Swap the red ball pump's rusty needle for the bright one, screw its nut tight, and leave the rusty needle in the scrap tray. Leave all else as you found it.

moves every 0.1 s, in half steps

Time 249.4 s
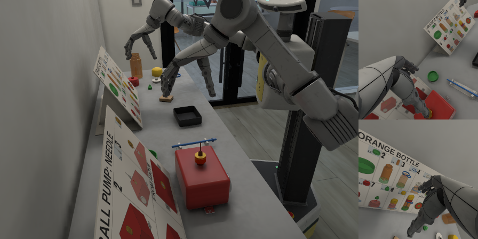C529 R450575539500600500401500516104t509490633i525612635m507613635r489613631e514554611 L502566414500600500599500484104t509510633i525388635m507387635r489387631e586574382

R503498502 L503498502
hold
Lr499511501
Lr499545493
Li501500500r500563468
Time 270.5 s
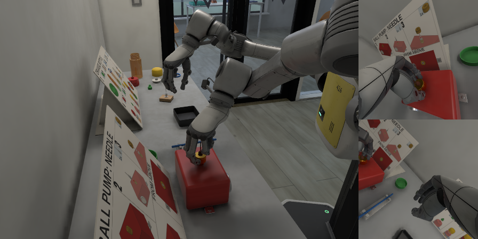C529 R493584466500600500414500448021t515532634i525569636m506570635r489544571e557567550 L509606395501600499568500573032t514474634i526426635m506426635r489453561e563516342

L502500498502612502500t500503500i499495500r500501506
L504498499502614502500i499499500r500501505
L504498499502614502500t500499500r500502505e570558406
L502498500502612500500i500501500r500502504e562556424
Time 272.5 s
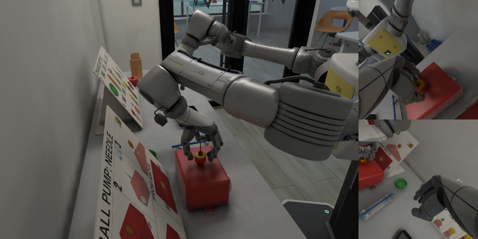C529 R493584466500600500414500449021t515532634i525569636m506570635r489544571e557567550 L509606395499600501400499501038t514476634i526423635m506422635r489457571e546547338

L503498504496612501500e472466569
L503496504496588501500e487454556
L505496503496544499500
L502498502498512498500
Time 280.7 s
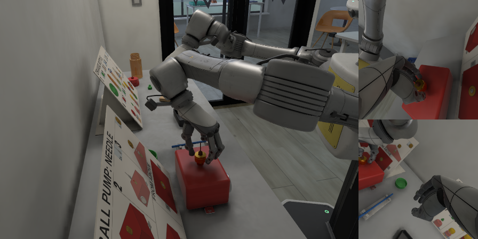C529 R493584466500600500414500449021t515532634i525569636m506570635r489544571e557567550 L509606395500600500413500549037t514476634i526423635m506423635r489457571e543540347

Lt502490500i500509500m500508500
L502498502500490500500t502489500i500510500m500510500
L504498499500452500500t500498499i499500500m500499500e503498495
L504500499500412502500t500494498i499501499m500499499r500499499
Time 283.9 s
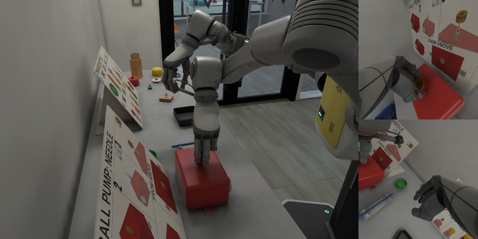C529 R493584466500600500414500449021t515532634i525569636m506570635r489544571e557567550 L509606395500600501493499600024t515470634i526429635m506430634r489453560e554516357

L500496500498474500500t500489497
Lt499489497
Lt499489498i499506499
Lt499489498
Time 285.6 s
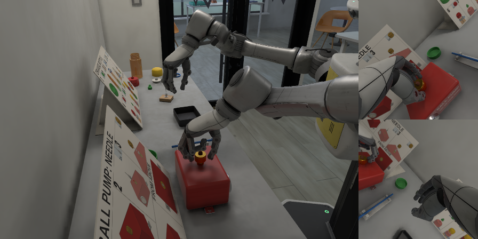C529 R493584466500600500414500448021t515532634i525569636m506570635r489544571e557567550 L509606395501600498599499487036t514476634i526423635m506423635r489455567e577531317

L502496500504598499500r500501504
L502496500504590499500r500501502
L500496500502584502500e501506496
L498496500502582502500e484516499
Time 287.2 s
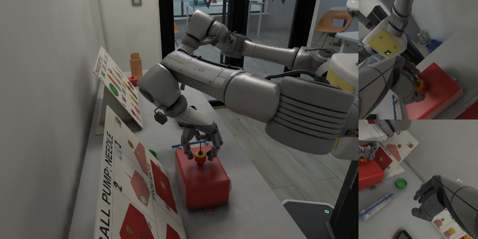C529 R493584466500600500414500449021t515532634i525569636m506570635r489544571e557567550 L509605395499600501400499501037t514476634i526423635m506423635r489457571e546545340

L503498504496604499500e478464562
L503496504498566498500
L505496503498526500500e494486522
L502498500
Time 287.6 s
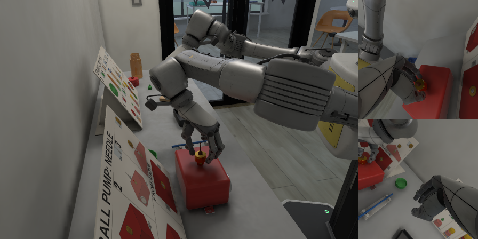C529 R493584466500600500414500449021t515532634i525569636m506570635r489544571e557567550 L509605395500600501413500549037t514476634i526423635m506423635r489457571e544540347

hold
Lt500499500i500502500m500501500
Lt501496500i500505500m500505500
L502498502500498500500t501492500i500508500m500508500
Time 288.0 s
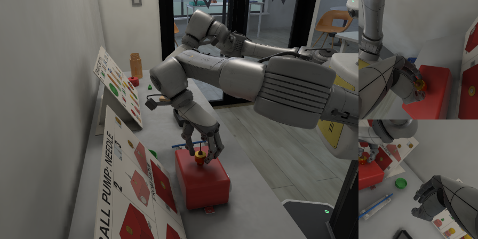C529 R493584466500600500414500449021t515532634i525569636m506570635r489544571e557567550 L509605395500600500413500549033t514474634i526425635m506424635r489457571e544539347

L502498502500496500500t502490500i500510500m500510500
L502498502500490500500t501496500i499505500m500505500
L502500500500452500500t500499499i499501499m500500499
L502500500500412500500t500494498i499503498m500502498r500500498e510500481
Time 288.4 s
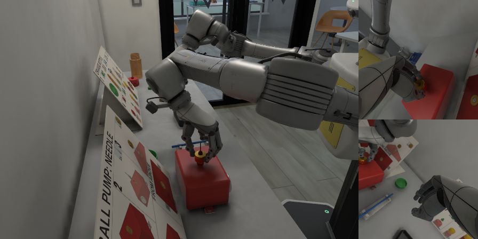C529 R493584466500600500414500448021t515532634i525569636m506570635r489544571e557567550 L509605395500600500406500534026t515472634i526430636m506430636r489457571e544540346

L502500500500392500500t501489497i499505498m500504498r500500497
L502498500500388500500t501488498r500500497e533494454
L504496499502388500500t501489498i499506499r500500497
L504496501502388502500t501489498r500500497e554492436
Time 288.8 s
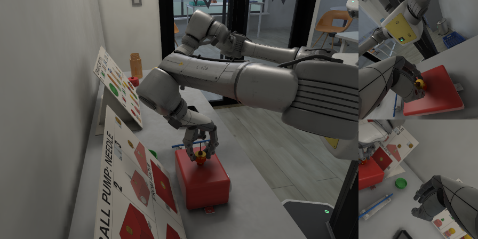C529 R493584466500600500414500449021t515532634i525569636m506570635r489544571e557567550 L509606395500600499415499447024t515471634i526430635m506430635r489457567e551538337

L504498499502388502500t501489497r500500497
L504498499502386502500t501489497r500499497e572486434
L502498500502388502500t501489497r500499497
L502498502502388502500t501490497m500505498r500499497e579482447
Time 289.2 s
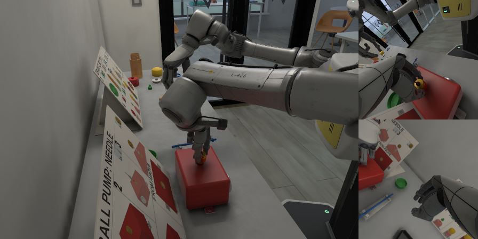C529 R493584466500600500414500449021t515532634i525569636m506570635r489544571e557567550 L509606395500600499482499402024t515470634i526430636m506430635r489456563e566535323

L504498499500394502500t500490497r500499497
L504498499500402502500t500490498
L502498500501412504500t500490498r500499499e552474483
L504498501501422504500t500490498r500499499
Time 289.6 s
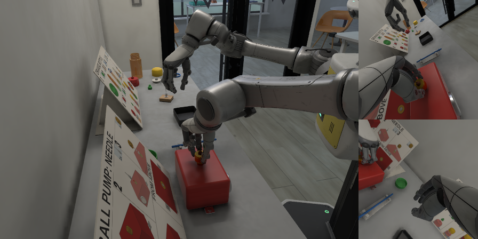C529 R493584466500600500414500448021t515532634i525569636m506570635r489544571e557567550 L509605395501600499549499413024t515470634i527429636m507429635r489454561e580530316

L505500503501426504500t500490498e524500487
L505500503500424502500t500490497e506530480
L504500501500418502500t500490497e490540482
L504498501501412504500t500490497e473530498
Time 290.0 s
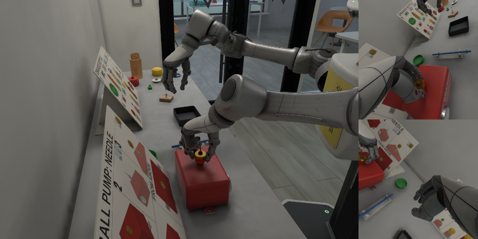C529 R493584466500600500414500449021t515532634i525569636m506570635r489544571e557567550 L509605395501600500589499455024t515470634i526430636m507430635r489454560e583534312

L504498501499402504500t500490498m500505499
L503500504498392502500t500490498
L503498504498388500500t500490498e423452582
L502498502498388500500t500490497
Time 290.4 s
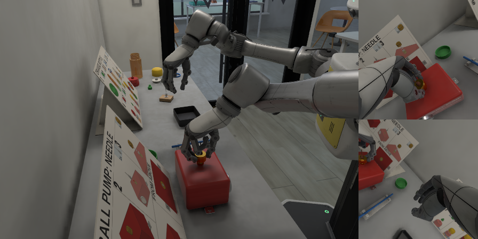C529 R493584466500600500414500448021t515532634i525569636m506570635r489544571e557567550 L509605395500600501595499531024t515470634i526430636m507430635r489454560e572530321

L502498502498388500500t500490497e426446614
L502500502496386501500t500490497
L502498502496386499500t501489498e441460617
L502498502496390499500t501489498m500504499e452462612
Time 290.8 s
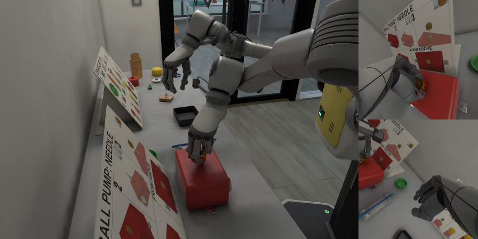C529 R493584466500600500414500448021t515532634i525569636m506570635r489544571e557567550 L509605395499600501541499591024t515471634i526430635m507430635r489454560e559520343

L502498502498400498500t501489498
L502498502498412498500t501488498e470488574
L502500502498430498500t501489497e488472580
L502500502498460498500t501489497e497470564
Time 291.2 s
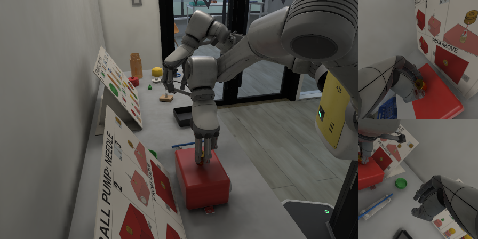C529 R493584466500600500414500448021t515532634i525569636m506570635r489544571e557567550 L509605395499600500484499599024t515470634i526430636m507430635r489454560e555514359

L502498502498486500500t501489497
Lt500490497m500505498
Lt500490498
Lt500493499i499504499m500503499
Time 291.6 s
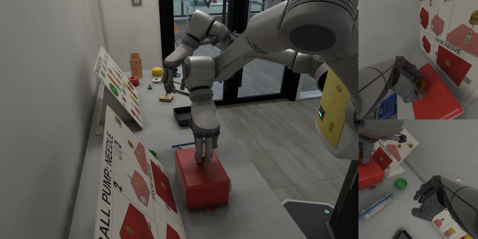C529 R493584466500600500414500449021t515532634i525569636m506570635r489544571e557567550 L509605395499600500481500598024t515471634i526430636m507430635r489454560e555512363

L502498502500502500500t500498500i500501500m500501500
L502496500500516500500t500500499i500499500m500499500
L502498500500556500500t500501500
L502498500500594500500i500499500m500499500
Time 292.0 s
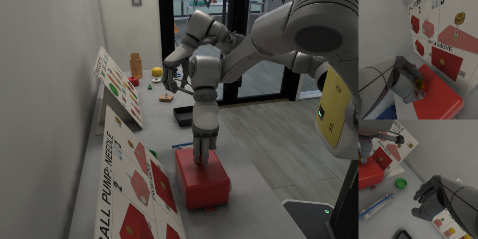C529 R493584466500600500414500448021t515532634i525569636m506570635r489544571e557567550 L509605395500600500509500600028t515472634i526429636m507428636r489454560e556512360

L504498499500610500500t500501500i500498500m500499500
L504498499500612500500t500503500i500496500m500496500e538520408
L504498501500614500500t499505500i500494500m500494500r500502504
L504498501502614502500r500503507e549566373
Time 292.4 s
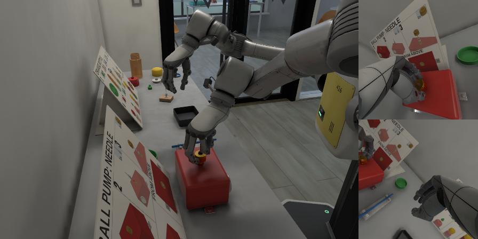C529 R493584466500600500414500448021t515532634i525569636m506570635r489544571e557567550 L509605395501600499579500561036t514476634i526423636m507423636r489455562e564516341

L504500499502612502500t500501500i499498500r500502508
L502500498502612502500r500501506
L502498500502614500500r500500504
L502496500502610502500
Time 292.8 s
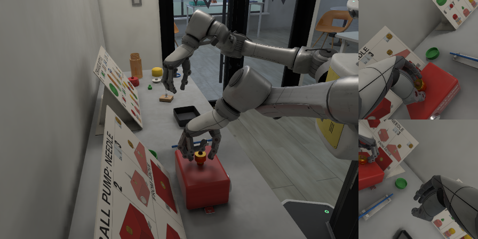C529 R493584466500600500414500449021t515532634i525569636m506570635r489544571e557567550 L509605395501600498598499482038t514476634i525422636m507422636r489457570e576530318

L502496500502600502500e546526458
L502498498502590500500r500500501
L500496500502586500500
L500496500502584500500e489516496
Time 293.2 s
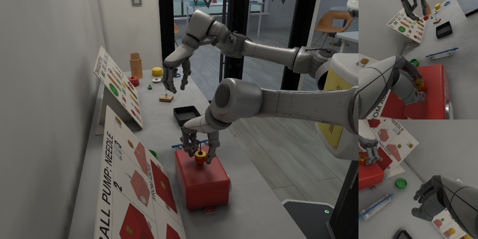C529 R493584466500600500414500449021t515532634i525569636m506570635r489544571e557567550 L509605395500600498566499425038t514476634i525422636m507422636r489457571e583534312

L500496500502584500500e471532498
L500498500502590498500e451538508
L501498504502598498500
L503496505502606498500
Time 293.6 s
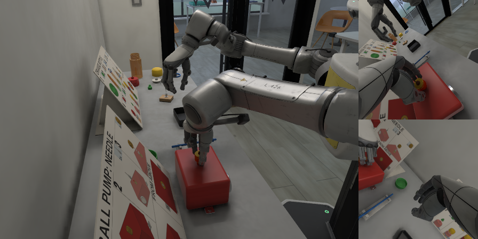C529 R493584466500600500414500449021t515532634i525569636m506570635r489544571e557567550 L509606394499600498514499401038t514476634i525422636m507422636r489457571e575540313

L503496505502610498500
L503496505501614496500e408516566
L503498504499614496500
L503498504498614498500e414516579
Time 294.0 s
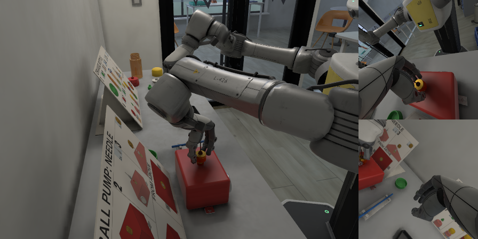C529 R493584466500600500414500449021t515532634i525569636m506570635r489544571e557567550 L509605394498600500429499429038t514476634i525422636m507422636r489457571e558544325

L503498504498612498500
L503498504497612496500e435504581
L503498504495614497500
L503496504496614499500e459496566
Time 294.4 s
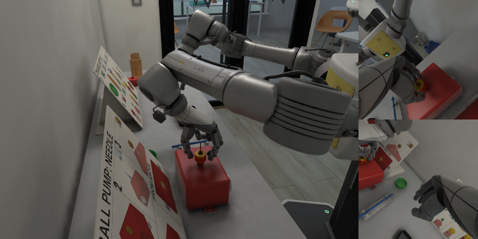C529 R493584466500600500414500449021t515532634i525569636m506570635r489544571e557567550 L509605395499600501400499505038t514476634i525422636m507422636r489457571e546545339

L503498504498612500500e476472560
L502498502498580498500e489464547
L504496501496536499500
hold
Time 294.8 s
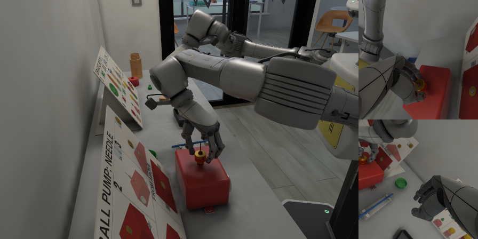C529 R493584466500600500414500449021t515532634i525569636m506570635r489544571e557567550 L509605395500600500413500549038t514476634i525422636m507422636r489457571e544540347

hold
Li500502500m500501500
L502498502500498500500t501496500i500505500m500505500
L502498502500496500500t501493501i500509500m500508500
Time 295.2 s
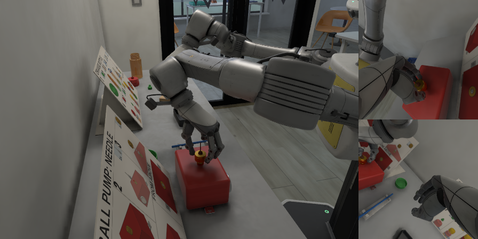C529 R493584466500600500414500449021t515532634i525569636m506570635r489544571e557567550 L509605395500600500412500548032t515474634i525426636m507425636r489457571e544540347

L502498502500490500500t502490501i500510500m500510500
L502498500500454500500t502490500m500506500
L502500500500414502500t500497499i500503499m500501499e512498479
L502500500500392502500t501493497i499505498m500502498r500500499
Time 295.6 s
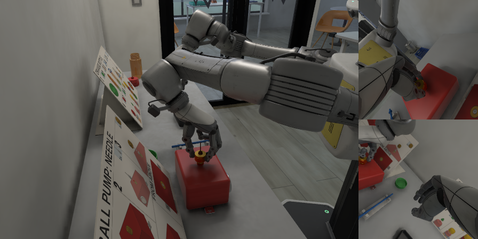C529 R493584466500600500414500448021t515532634i525569636m506570635r489544571e557567550 L509605395499600499400499507025t515471635i526430636m507430636r489457571e545539345

L502498500502388500500t501488497i499507498m500505498r500500497e531494455
L502498500502388500500t501486496m500506498
L502498500502388502500t501486496r500500497e552492438
L502498500502388502500t501487497i498507498r500500497
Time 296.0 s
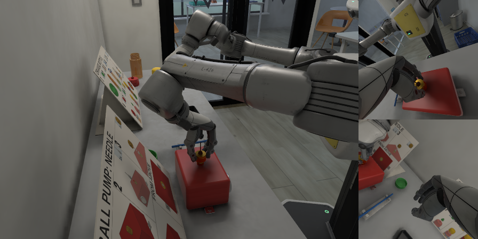C529 R493584466500600500414500448021t515532634i525569636m506570635r489544571e557567550 L509605395500600499420499440024t515471634i527431636m507430635r489457568e554537333

L504496499502388502500t501487497r500500497e570488434
L504498499502388502500t501487497r500499497
L502498500502390502500e578482445
L502498500502394502500t501487497i499508498r500499497
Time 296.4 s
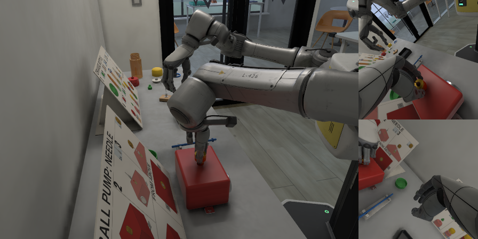C529 R493584466500600500414500449021t515532634i525569636m506570635r489544571e557567550 L509605395501600499499499400024t515470634i526430636m507430635r489456564e570534320

L504498499501400504500
L504498499501410504500t501488497r500499497e555478480
L504498501503420504500
L504498501500426502500e524496489
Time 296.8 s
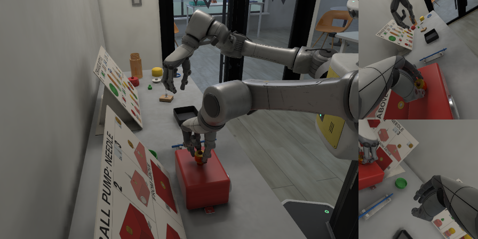C529 R493584466500600500414500449021t515532634i525569636m506570635r489544571e557567550 L509605395501600499559499419024t515470634i527430636m507430635r489455561e582530315

L505500503500424502500t501488497r500499499e507522482
L505500503500418502500e492534483
L504498501501414504500
L504498501500404502500
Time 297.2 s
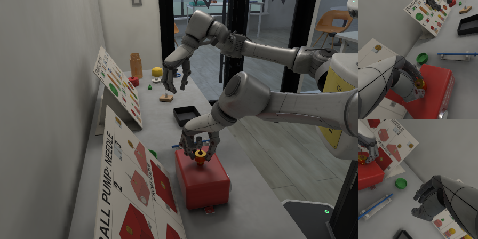C529 R493584466500600500414500448021t515532634i525569636m506570635r489544571e557567550 L509605395501600500591499459024t515470634i527430636m507430635r489454560e582534312

L503498504500394502500
L503498504498390500500e427452579
L503498504498390500500
L502498502496388501500e427442611
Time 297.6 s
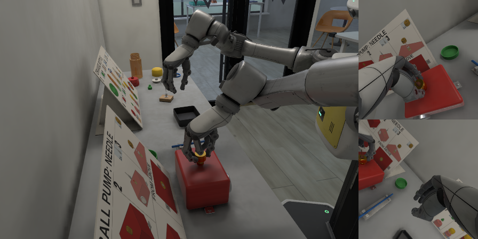C529 R493584466500600500414500449021t515532634i525569636m506570635r489544571e557567550 L509605395500600502589499546024t515470634i527430636m507430635r489454560e569526326

L502498502496388501500
L502498502496388499500e441456617
L502498502498390498500
L502498502498390498500e459472605
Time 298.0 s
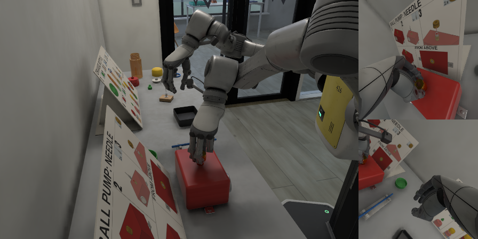C529 R493584466500600500414500449021t515532634i525569636m506570635r489544571e557567550 L509605395499600501527499596024t515471634i527431636m507431635r489454560e558517347

L502498502498400498500
L503496504498438498500
L502494502
L504492499
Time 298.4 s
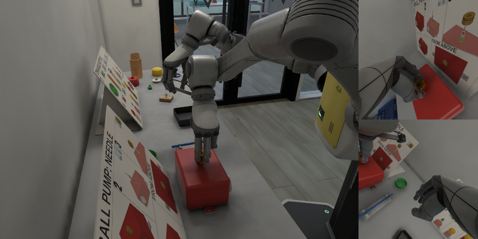C529 R493584466500600500414500448021t515532634i525569636m506570635r489544571e557567550 L509605395500600500490500600024t515471634i526431636m507431635r489454560e555515358

L504492501
L502494502
hold
hold
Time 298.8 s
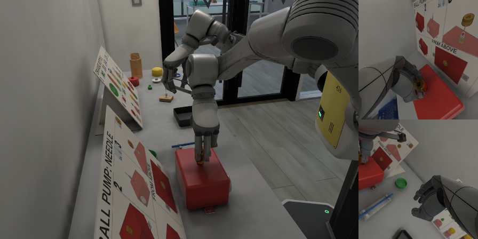C529 R493584466500600500414500449021t515532634i525569636m506570635r489544571e557567550 L509604395500600500490500600024t515471634i526431636m507431635r489454560e555515358

L502492502
L502466502
R503498495 L504436497
R510496471500494500500 L505410487e533470491
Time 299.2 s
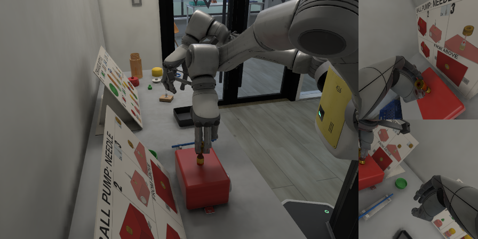C529 R493584466500600500414500449021t515532634i525569636m506570635r489544571e557567550 L509597395500600500491500600024t515471634i526431636m507431635r489454560e557512357

R518496441500488500500 L508406470e547460488
R522496412500482500500 L513434434e552470467
R527496394500478500500 L518472400e549496432
R529496384500476500500 L520494381e547520411
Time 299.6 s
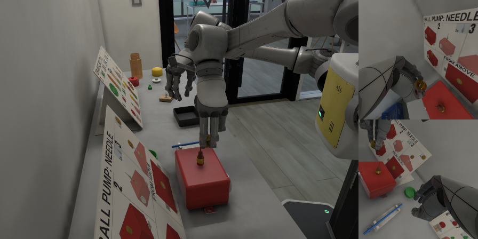C529 R498583446500600500423500437021t515532634i525569636m506570635r489544571e552566539 L512584379500600500491500600024t515471634i526431636m507431635r489454560e569507348

R528496382500474502500 L520500379e543536405
R530496381500474502500 L522498381e545548403
R531494383498476500500 L523498385
R531494385498476500500 L521498394498498500500
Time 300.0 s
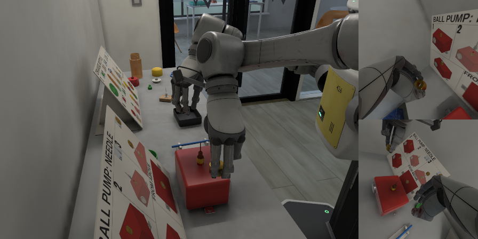C529 R502583423500600501434501425021t515532634i525569636m506570635r489544571e547564520 L515584356500600501491499600024t515471634i526431636m507431635r489454560e580516326

R529496386498474500500 L519498406
R528498390498474500500 L515498425
R527502402498476500500 L511500445i498508497
R519520435498486500500 L506498472
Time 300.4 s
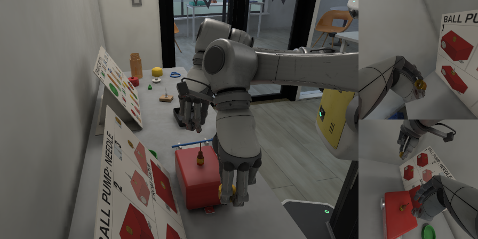C529 R508583399501600501449501414022t515532634i525569636m506570635r489544571e545562500 L518584339500600501490499599024t515471634i526431636m507431635r489454560e588525315

R509536467
R505528493 L503496504
R502510502
hold
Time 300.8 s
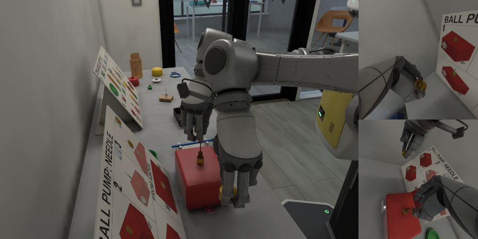C529 R509589395500600500451500413022t515532634i525569636m506570635r489544571e545566497 L518584338500600500490500599024t515471634i526431635m507431635r489454560e589526314

hold
hold
hold
L501496504
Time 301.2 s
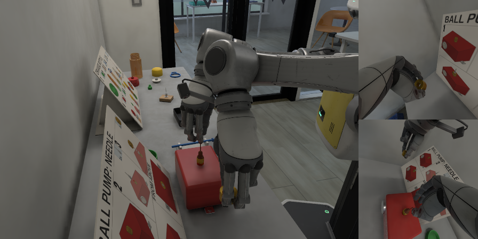C529 R509589394500600500451500413022t515532634i525569636m506570635r489544571e545566497 L518584338500600500490500599024t515471634i526431635m507431635r489454560e589526314

L501496504
hold
hold
R505518503
